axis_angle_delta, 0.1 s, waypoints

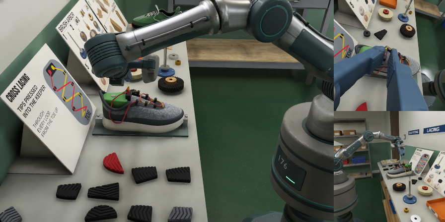R 661 -198 1066, -33 -73 -59, -91 40 0, 10. Base. Camera 849 650 1502, -29 -79 -54, -94 34 2

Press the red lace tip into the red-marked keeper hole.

position: 0.7 1.5 1.3; rotation: 0.88 -0.44 0.17 11.1
base: 0.0 0.0 0.0
